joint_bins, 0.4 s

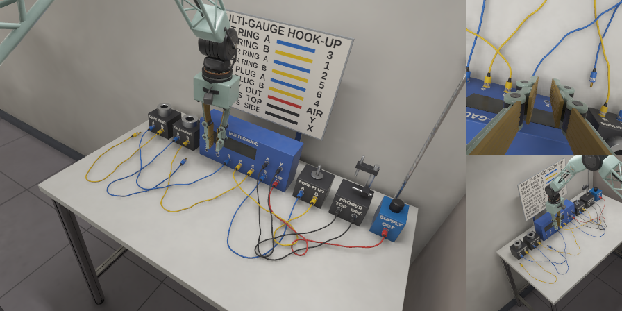R joints -5 53 87 -1 40 -2, 911 70 139, 0 -1 -100, -12 99 -1, 23. Torso joints 239. Base. Camera 193 -384 754, 70 37 -62, 52 -85 8

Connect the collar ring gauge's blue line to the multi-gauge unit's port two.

108 134 125 127 125 147 37 128 128 128 128
